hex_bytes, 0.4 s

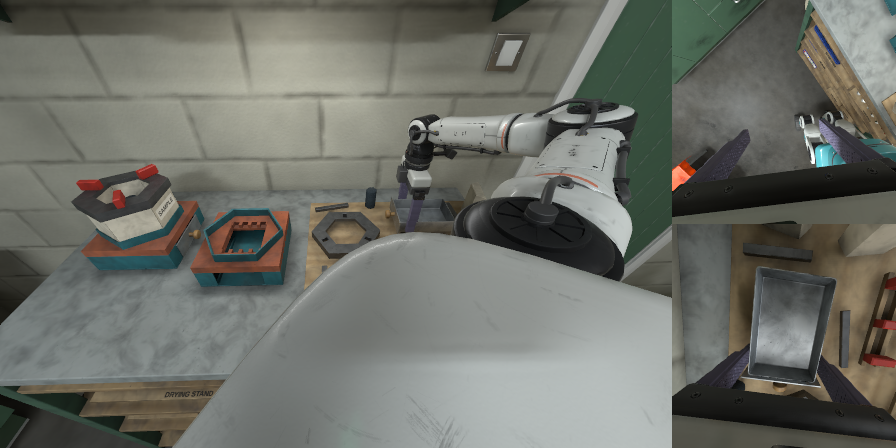R 209 490 598, 0 100 0, 1 0 -100, 110. L -391 96 -228, 0 100 0, 47 0 88, 128. Base. Head -62 41. Camera 1351, 0 66 75, 100 0 0

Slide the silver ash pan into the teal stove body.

62998A58E80C7FD63E380800800800800800800000800800800800800
